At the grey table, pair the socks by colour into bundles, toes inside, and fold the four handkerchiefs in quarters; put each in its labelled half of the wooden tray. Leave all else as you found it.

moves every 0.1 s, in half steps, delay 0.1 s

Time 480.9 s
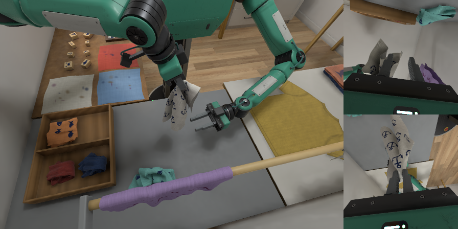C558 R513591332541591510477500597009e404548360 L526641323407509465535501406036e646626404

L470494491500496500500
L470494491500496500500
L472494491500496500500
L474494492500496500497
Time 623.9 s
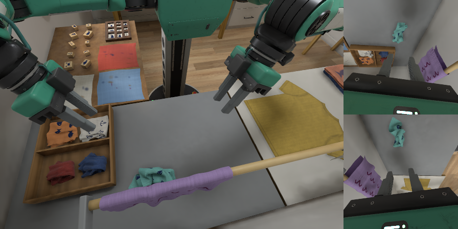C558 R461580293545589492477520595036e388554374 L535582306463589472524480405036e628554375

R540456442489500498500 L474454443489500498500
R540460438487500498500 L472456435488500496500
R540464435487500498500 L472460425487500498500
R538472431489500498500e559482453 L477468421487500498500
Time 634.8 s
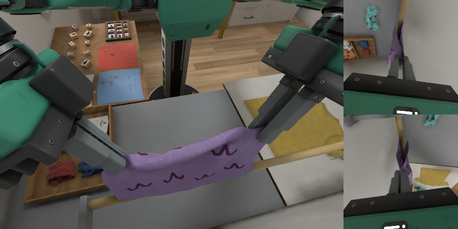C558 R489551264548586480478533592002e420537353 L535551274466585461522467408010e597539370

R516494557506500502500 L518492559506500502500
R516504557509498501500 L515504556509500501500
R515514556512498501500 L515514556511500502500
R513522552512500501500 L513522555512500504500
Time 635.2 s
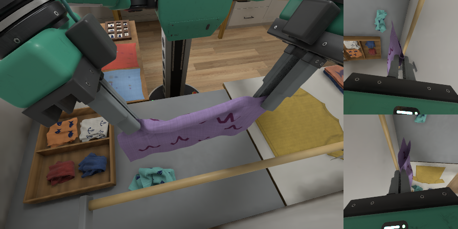C558 R492550276547587485477528593002e415537356 L538549286465587465523472407010e610538373

R512526550511500502500 L511526554512500504500
R512528550511500502500 L510528553511500502500
R513528548511500502500 L510528548509502501500
R510530546511500502500 L512532547509502501500
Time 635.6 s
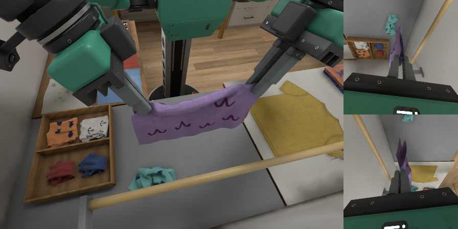C558 R494556287545589492477520595002e411539358 L540555297463589472524480405010e620542375

R509536543509500501500e487510505 L511536544511500502500
R511538541509500501500e489506505 L509538543511500502500
R511540541508498503500 L508540542509500501500
R511542541508498503500 L511542541506500502500
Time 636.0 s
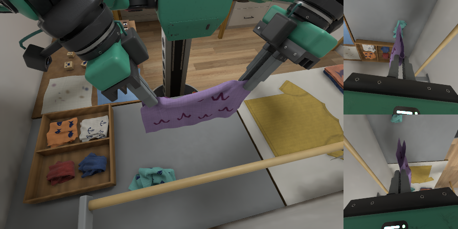C558 R496564296544590498477513596002e407541360 L542563307461590479524487404010e628547376

R510542538507500500500 L512540540506500502500
R510542538506500502500 L510542538506500502500
R510542538506500502500 L510542538506500502500
R513540538504500501500 L512542540506500502500
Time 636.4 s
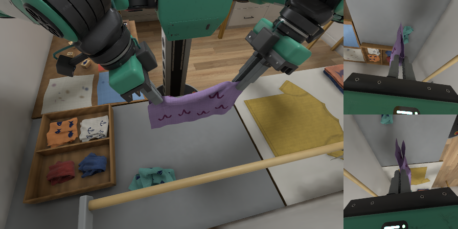C558 R497574304542591503477508597002e403545361 L544573315460590483524492403010e635553379

R513540538504500501500 L512540540
R511542537504500501500 L512540540504502501500
R511542537504500501500 L513542538504502501500
R514542536504500501500e497508501 L512542535504500501500
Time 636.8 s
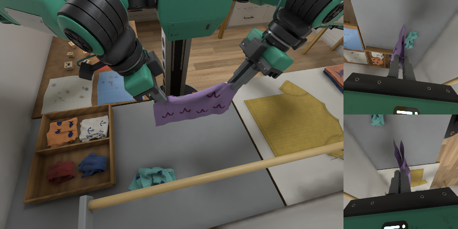C558 R499582311542591506477505597002e400549363 L545582322460590485524495403010e642558381

R512542535 L512542535
R512542535503500502500 L512542535503500502500
R512544535 L511544537
R512542535503500499500 L512542535503500499500e523516516
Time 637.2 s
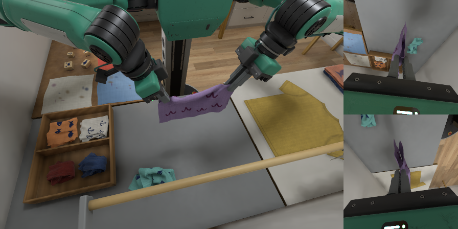C558 R501592319541591508477502597002e399551363 L548592330459591488524498403010e647564385

R512542535503500499500 L512542535503500499500
R512542535 L512542535
R514542536 L513544538
R514542536e499508497 L513542538
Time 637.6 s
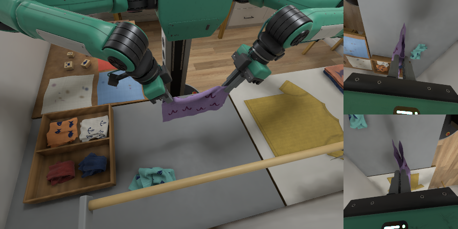C558 R504604327541591510477500597002e398555364 L550603338459591490524500403010e652568388

R512542535e502504497 L513542538
R511542537 L512542535
R513542538 L512542535
R514542536 L514542536
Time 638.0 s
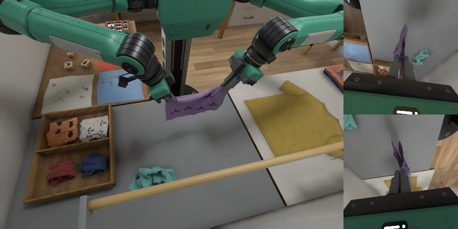C558 R506612334541591510477500597002e397557364 L552612345459590490524500403010e657573393

R514542536 L513542538
R513542538 L513542538
R511542537 L512542535
R511542534 L512544535
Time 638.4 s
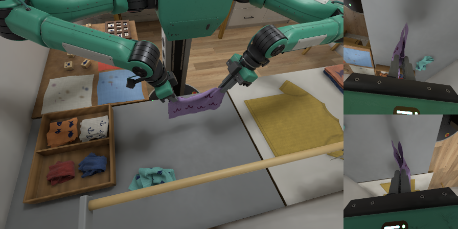C558 R509622342541591510477500597002e397560362 L555622353459590490524500403010e662579398

R512544532 L511544534
R511546534e511510488 L511544534
R512544532 L512546532
R510544531 L510546531
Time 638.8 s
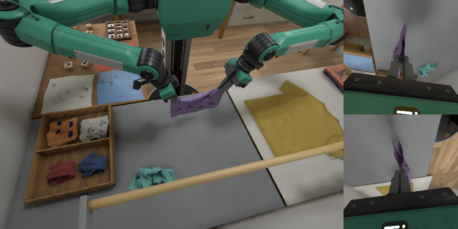C558 R511634350541591510477500597002e399563361 L557633361459591490524501403010e665584403

R508544530 L508542527
R505526518 L505526518
hold
R501498503
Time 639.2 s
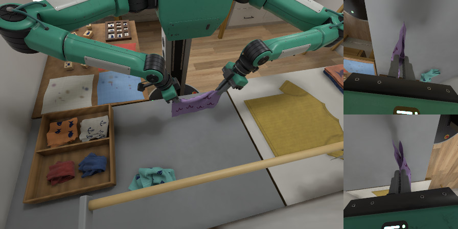C558 R513642355541591510477500597002e401566358 L559642366458590490524501403010e667589407

hold
L501498503
R499498502
L499498502
